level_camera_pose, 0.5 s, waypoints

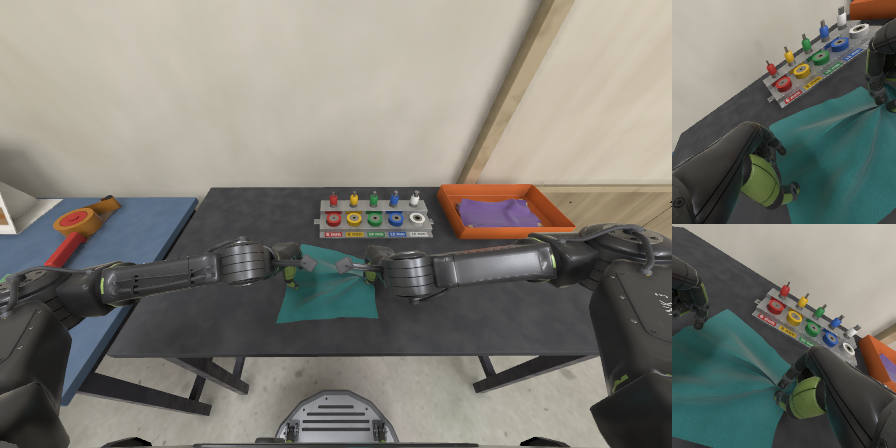R 78 500 294, -15 99 0, 5 0 100, 0, tips 15 40 123, 16 56 124, 7 45 62, -10 43 56, -22 42 51. L -99 507 306, 15 99 -4, -10 -3 -100, 27, tips 15 -18 124, 15 -76 125, 6 -44 74, -10 -41 66, -22 -39 59. Base. Head 0 46. Camera 1396, 0 72 69, 100 0 0
R519625324485599500505500600000t500500500i500500500m500500500r500500500l500500500 L475627327515599496490497400027t500500500i500500500m500500500r500500500l500500500 B500500500 E500500

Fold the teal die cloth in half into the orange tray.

R519625323485599500505500600000t500506498i501495499m500500501 L476630328515599498490499400027m499500500r500501499
